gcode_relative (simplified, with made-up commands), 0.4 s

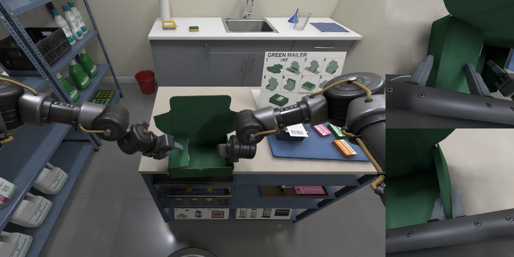R 537 -149 910, 49 2 -87, 4 -100 0, 9. L 512 79 963, 36 -45 -82, 3 -87 49, 60. Base. Head 0 48. Camera 128 0 1522, 67 0 -74, 0 -100 0

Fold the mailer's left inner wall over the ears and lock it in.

T1 G91 G1 X0.0 Y0.0 Z0.0 A0.0 B0.0 C0.0 S0.0
T2 G91 G1 X1.3 Y-2.7 Z-8.3 A13.9 B-1.5 C0.6 S54.6
